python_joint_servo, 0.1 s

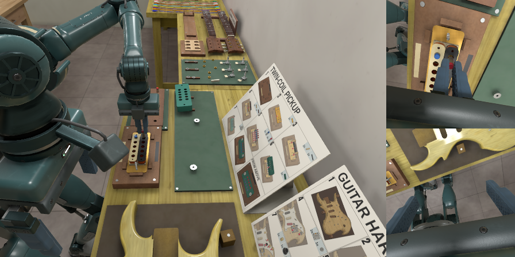R joints 145 48 -112 105 -50 102 -126, 364 -220 1163, 0 0 -100, 0 -100 0, 110. L joints 116 47 -113 127 -78 77 -8, 354 164 939, 1 0 -100, 99 13 1, 7. Torso joints 344. Base. Camera 525 -386 1471, -2 73 -68, 100 7 5
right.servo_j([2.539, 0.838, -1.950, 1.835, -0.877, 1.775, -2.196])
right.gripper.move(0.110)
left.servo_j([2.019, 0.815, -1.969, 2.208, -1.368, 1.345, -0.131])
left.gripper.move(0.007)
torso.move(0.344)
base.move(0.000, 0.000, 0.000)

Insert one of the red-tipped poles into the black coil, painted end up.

left.servo_j([2.008, 0.812, -1.974, 2.210, -1.382, 1.337, -0.125])
left.gripper.move(0.000)
